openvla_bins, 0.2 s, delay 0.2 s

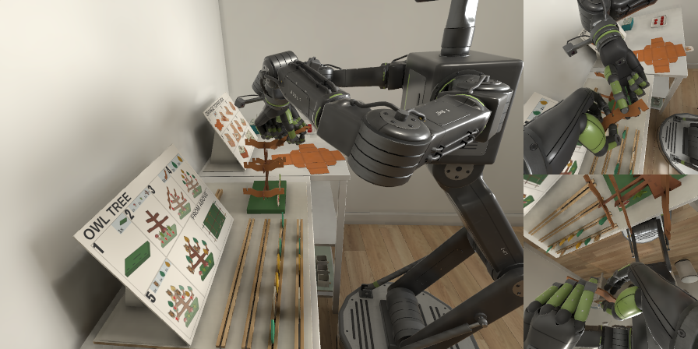R 94 -114 801, 34 38 -86, 30 82 48, 18, tips 15 30 125, 24 63 126, 6 63 126, -10 40 66, -21 39 59. L 64 -84 789, 34 83 45, 52 23 -82, 9, tips 18 -30 107, 18 -62 108, 6 -44 67, -10 -42 59, -21 -41 54. Base. Camera 554, -7 -89 -44

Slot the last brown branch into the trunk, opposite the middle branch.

128 128 128 128 128 128 15 128 133 129 128 123 128 128 124 129 128 128 128 128 128 128 128 128 128 128 128 128 16 128 128 128 128 128 128 128 128 128 128 128 128 128 128 128 128 128 128
